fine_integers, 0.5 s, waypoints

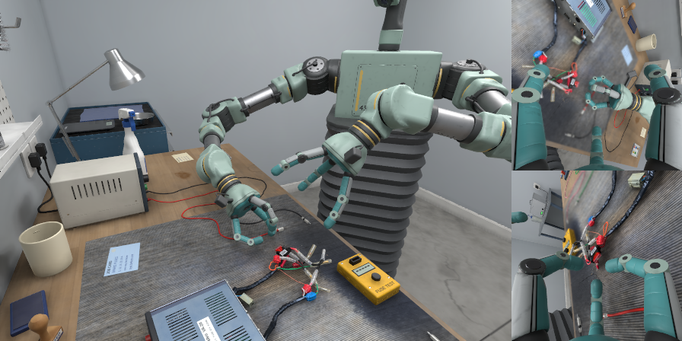R 550 -226 48, 39 78 -49, -22 -44 -87, 34, tips 0 -29 133, 19 11 133, -21 12 133. L 557 -152 184, 34 -61 -71, 41 -58 70, 142, tips 0 82 147, 71 -41 147, -71 -41 147. Camera 1082 -72 469, -86 -30 -41, -33 94 0
55003,-22561,4831,-20389,4826,-2742,3387,0,-2893,13281,1902,1131,13269,-2059,1181,13263,55669,-15220,18440,22730,6823,2132,14210,0,8201,14657,7109,-4105,14653,-7106,-4104,14654

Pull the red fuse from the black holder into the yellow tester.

55002,-22785,4158,-19720,4681,-2938,1600,0,-1895,13292,1054,634,13276,-1277,772,13266,56258,-16605,17900,22691,6825,2178,14210,0,8202,14656,7109,-4106,14652,-7109,-4106,14653
